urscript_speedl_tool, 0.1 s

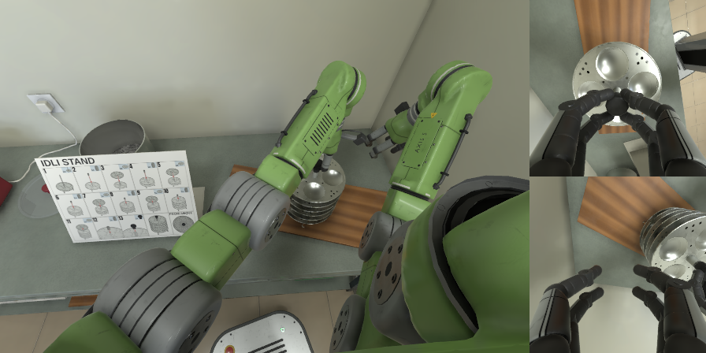R 326 520 461, -9 95 29, -95 0 -30, 44, tips 18 -30 147, 18 30 146, -18 30 146, -18 -30 146. L 150 555 429, 0 100 0, -31 0 -95, 7, tips 19 10 146, 18 -13 146, -18 -12 145, -18 11 145. Base. Camera 808, 0 82 57, 100 0 0

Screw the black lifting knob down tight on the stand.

speedl(in_tool([0.000, 0.000, 0.000, 0.00, 0.00, 0.00]), a=5) # right
rq_move(167) # right
set_thumb([0.000, 0.000, 0.000]) # right
set_index([0.000, 0.000, 0.000]) # right
set_middle([0.000, 0.000, 0.000]) # right
set_ring([0.000, 0.000, 0.000]) # right
speedl(in_tool([0.000, -0.002, 0.013, 0.00, 0.00, 2.01]), a=5) # left
rq_move(255) # left
set_thumb([0.000, 0.000, 0.000]) # left
set_index([0.000, 0.000, 0.000]) # left
set_middle([0.000, 0.000, 0.000]) # left
set_ring([0.000, 0.000, 0.000]) # left
set_base([0.000, 0.000, 0.00])
